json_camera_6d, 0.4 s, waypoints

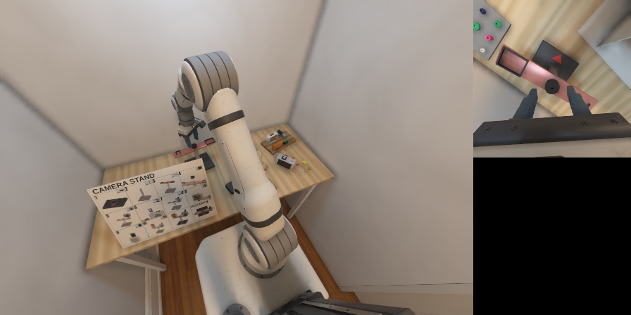R -226 -84 818, -2 64 77, -39 71 -59, 52. Base. Camera 774, 0 -64 -77
{"arm": {"position": [-0.226, -0.084, 0.818], "rotation": [0.922, 0.310, -0.234, -0.388, 0.707, -0.592], "gripper": 0.052}, "base": [0.000, 0.000, 0.000]}

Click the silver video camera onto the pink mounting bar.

{"arm": {"position": [-0.226, -0.085, 0.816], "rotation": [0.922, 0.308, -0.236, -0.388, 0.706, -0.593], "gripper": 0.052}, "base": [0.000, 0.000, 0.000]}
